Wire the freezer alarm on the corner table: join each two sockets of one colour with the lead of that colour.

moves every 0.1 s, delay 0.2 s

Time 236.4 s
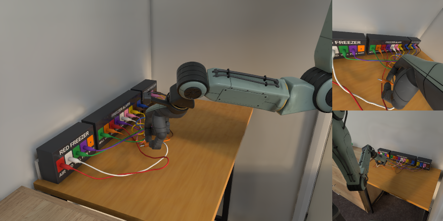C525 R488610425479597486474508596000t522543628i525567631m508554576r487552567e597563416

R466495501496527497500t501511495i501490494
R467497502496526498500i501490495
R467499504496525499500
R470501505496521500500
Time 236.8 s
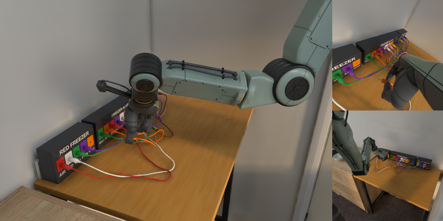C525 R473606426478597489516515598000t522543629i525567631m508554576r487552568e570556412

R473503505496517500500
R475506505497515500500
R481512505498509500500
R487517504
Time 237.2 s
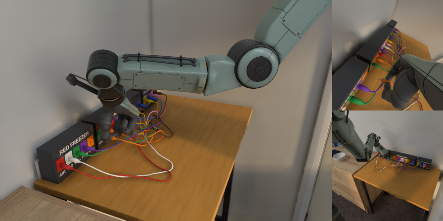C525 R459607428476597491547520586000t522543629i525567631m508554576r487552568e548544412

R493514503
R497506502
R500503501
Rt501507496i501493496m500500499
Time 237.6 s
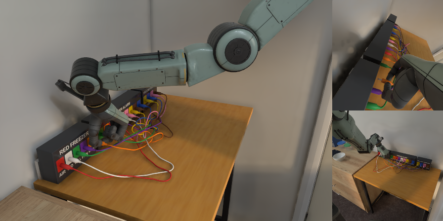C525 R452613429475596491554522581000t522543629i525567631m508554576r487552568e538535412

Rt501505498i501495498
hold
hold
R500501500
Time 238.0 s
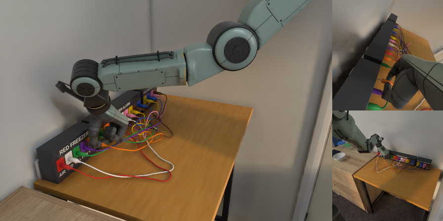C525 R452614430475596491554522581000t522543629i525567631m508554575r487552568e538535412

R499501501
R498501502
R497500502
R496499501
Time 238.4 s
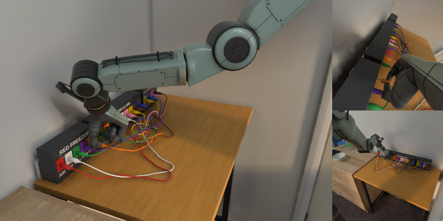C525 R452614430475596491554522582000t522543629i525567631m508554575r487552568e537535412

R496499501
R497500502
R497500502
hold
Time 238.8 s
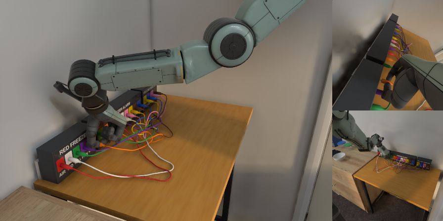C525 R451614431475596491554522582000t523543629i525567631m508554575r487552568e535533413

Ri501494497
R499500500t501507497i501493496
Rt501508496i501492496
Rt502511495i502489494m500499501r500499501
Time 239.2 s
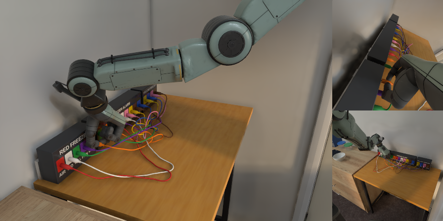C525 R450614431475596491554522582000t522543629i525567631m508554575r487552568e534532413

Rt503518490i504483489m500499502
Rt504524485i505477484
R498500501t504525485
R496500502m500501499r500500499
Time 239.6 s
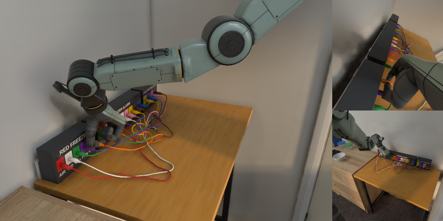C525 R450614431475596491554522582000t522543629i525567631m509554576r487551568e534532413

R495499503
R493499503i505477484
R492499503
R490498504
